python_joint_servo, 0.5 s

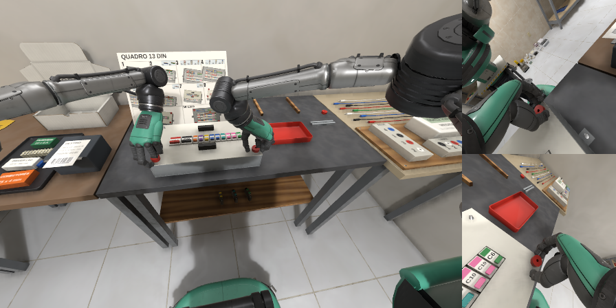R joints 116 25 -115 96 88 -105 153, 495 -154 77, 1 -1 -100, 4 -100 1, 32, tips 15 23 124, 24 71 125, 6 70 125, -10 40 65, -21 39 57. L joints 105 23 -106 65 117 -115 -154, 497 169 78, 0 0 -100, 96 -29 0, 24, tips 23 -32 123, 23 -70 125, 6 -71 125, -10 -41 62, -21 -39 57. Torso joints 234. Base. Head -9 38. Camera 143 -11 426, 69 -12 -72, -15 -99 2
right.servo_j([2.030, 0.444, -2.013, 1.679, 1.539, -1.831, 2.667])
right.gripper.move(0.032)
right.move_thumb(0.015, 0.023, 0.124)
right.move_index(0.024, 0.071, 0.125)
right.move_middle(0.006, 0.070, 0.125)
right.move_ring(-0.010, 0.040, 0.065)
right.move_little(-0.021, 0.039, 0.057)
left.servo_j([1.829, 0.407, -1.842, 1.140, 2.037, -2.012, -2.689])
left.gripper.move(0.024)
left.move_thumb(0.023, -0.032, 0.123)
left.move_index(0.023, -0.070, 0.125)
left.move_middle(0.006, -0.071, 0.125)
left.move_ring(-0.010, -0.041, 0.062)
left.move_little(-0.021, -0.039, 0.057)
torso.move(0.234)
base.move(0.000, 0.000, 0.000)
head.move(-0.155, 0.665)

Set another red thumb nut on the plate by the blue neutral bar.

right.servo_j([2.030, 0.446, -2.013, 1.679, 1.536, -1.827, 2.661])
right.gripper.move(0.038)
right.move_thumb(0.015, 0.020, 0.124)
right.move_index(0.024, 0.074, 0.125)
right.move_middle(0.006, 0.073, 0.125)
right.move_ring(-0.010, 0.040, 0.066)
right.move_little(-0.021, 0.039, 0.059)
left.servo_j([1.826, 0.398, -1.843, 1.135, 2.035, -2.011, -2.695])
left.gripper.move(0.038)
left.move_thumb(0.014, -0.020, 0.124)
left.move_index(0.023, -0.073, 0.125)
left.move_middle(0.006, -0.073, 0.125)
left.move_ring(-0.010, -0.041, 0.066)
left.move_little(-0.021, -0.039, 0.060)
base.move(0.000, 0.000, -0.001)
head.move(-0.154, 0.664)
